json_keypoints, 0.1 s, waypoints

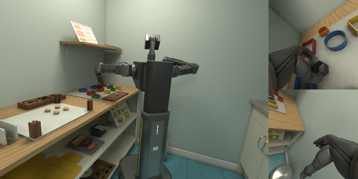R 406 -287 226, 0 0 -100, 100 0 0, 81, tips 13 -10 103, 18 89 104, 3 90 105, -11 90 102, -24 88 86. L 700 337 59, 1 0 -100, -95 31 -1, 55, tips 13 -6 104, 20 -73 105, 5 -74 105, -8 -34 55, -18 -33 50. Base. Camera -1062 544 406, 92 -34 -22, -33 -94 6
{"right": {"points": [405.9, -287.5, 345.8, 355.4, -287.4, 225.9, 456.0, -287.4, 225.7], "thumb": [12.5, -10.4, 103.3], "index": [17.7, 89.0, 104.3], "middle": [3.3, 89.6, 105.3], "ring": [-10.5, 89.9, 102.2], "little": [-23.7, 87.9, 85.8]}, "left": {"points": [698.8, 337.6, 178.6, 663.9, 348.5, 58.4, 735.3, 325.6, 58.9], "thumb": [12.6, -5.6, 104.1], "index": [19.8, -72.9, 105.1], "middle": [5.3, -73.5, 105.0], "ring": [-8.0, -33.5, 55.2], "little": [-17.8, -32.9, 49.8]}, "base": [0.0, 0.0, 0.000]}

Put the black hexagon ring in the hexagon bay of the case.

{"right": {"points": [405.6, -286.9, 346.0, 355.2, -286.8, 226.0, 455.8, -286.8, 225.9]}, "left": {"points": [698.5, 336.9, 177.2, 663.6, 347.8, 56.8, 735.7, 324.9, 57.6], "thumb": [12.5, -5.7, 104.1], "index": [19.7, -73.0, 105.1], "middle": [5.3, -73.4, 105.0], "ring": [-8.1, -33.3, 55.0], "little": [-17.7, -32.9, 49.9]}, "base": [0.0, 0.0, 0.001]}
